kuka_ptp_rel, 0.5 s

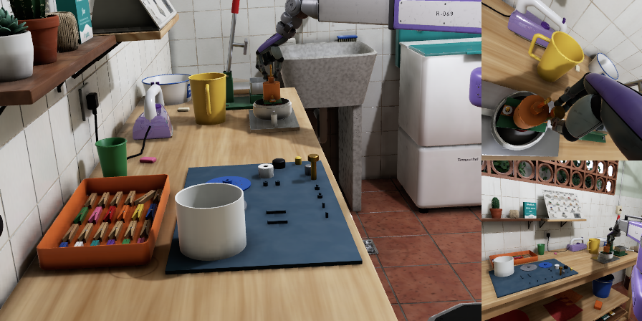R joints 74 91 220 15 -62 -27, 315 -736 147, -4 7 -100, 63 -77 -8, 17, tips 14 31 122, 24 63 123, 6 63 123, -8 28 68, -16 30 59. Torso joints 687. Base. Camera 1371 894 513, -47 -82 -32, -86 51 -6

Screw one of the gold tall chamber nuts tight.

PTP_REL {A1 -4.07, A2 -0.04, A3 -8.2, A4 -21.06, A5 -0.10, A6 39.13}
GRIP(18.2)
SET_thumb({thumb_x -2.5, thumb_y -18.4, thumb_z 5.7})
SET_index({index_x 1.6, index_y 9.3, index_z 2.2})
SET_middle({middle_x 0.3, middle_y 9.3, middle_z 2.8})
SET_ring({ring_x 0.1, ring_y 0.3, ring_z 2.3})
SET_little({little_x -1.1, little_y -0.3, little_z -0.9})
